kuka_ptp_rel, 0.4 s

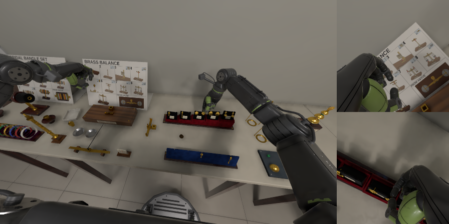R joints 72 23 -62 59 74 -95 39, 555 -143 82, -62 21 -76, 77 -2 -63, 0, tips 17 35 107, 19 53 109, 6 44 71, -10 41 63, -22 40 57. L joints 19 80 2 109 78 -55 11, 503 412 270, 37 -7 -93, -91 17 -37, 6, tips 18 -32 106, 18 -63 108, 6 -43 74, -10 -40 66, -22 -40 59. Torso joints 444. Base. Camera 103 11 553, 68 7 -73, 11 -99 0

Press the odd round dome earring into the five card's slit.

R: PTP_REL {A1 -0.26, A2 0.16, A3 0.00, A4 0.35, A5 -0.05, A6 0.12, A7 0.14}
L: GRIP(6.2)
